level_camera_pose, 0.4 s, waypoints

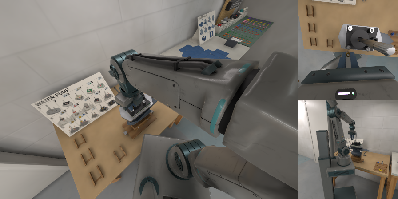R -77 386 235, -9 99 6, 60 0 80, 12. Base. Head 9 55. Camera 739, 0 82 58, 100 0 0
R481597309491599506560500580012 B500500500 E500500

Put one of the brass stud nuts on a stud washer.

R479603311491599507560500580010
